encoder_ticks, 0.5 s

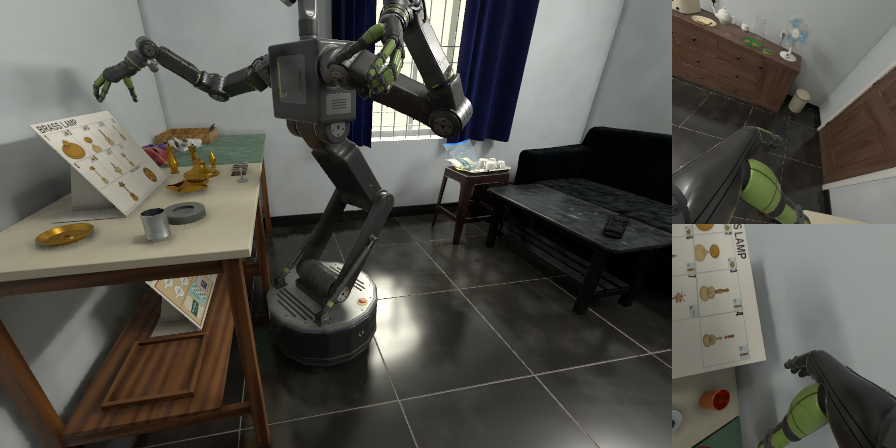R joints 47 70 -17 90 53 -77 -14, 519 -561 1082, 14 -45 -88, 99 16 7, 96, tips 15 -12 123, 21 106 124, 4 106 125, -13 107 122, -28 104 102. L joints -40 55 103 141 83 -105 111, 252 461 1162, 75 -32 -57, -17 -94 30, 96, tips 15 12 123, 21 -106 124, 4 -106 125, -13 -107 122, -28 -104 102. Torso joints 416. Base. Camera 721 948 1142, -59 -69 -42, -76 65 -1
2580,2842,1856,3076,2654,1176,1890,96,15,-12,123,21,106,124,4,106,125,-13,107,122,-28,104,102,1592,2676,3218,3656,2992,853,3316,96,15,12,123,21,-106,124,4,-106,125,-13,-107,122,-28,-104,102,416,0,0,2048

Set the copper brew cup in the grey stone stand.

2562,2829,1894,3060,2658,1117,1874,96,15,-12,123,21,106,124,4,106,125,-13,107,122,-28,104,102,1592,2676,3218,3656,2992,853,3317,96,15,12,123,21,-106,124,4,-106,125,-13,-107,122,-28,-104,102,416,0,0,2048
